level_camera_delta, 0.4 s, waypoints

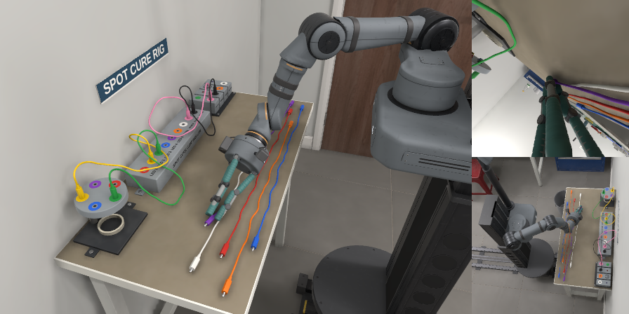R -61 610 584, -49 45 -75, 25 89 37, 15. Base. Camera 632, -1 61 80, 100 1 0

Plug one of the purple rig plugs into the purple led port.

R490496505501507501490 B500500500
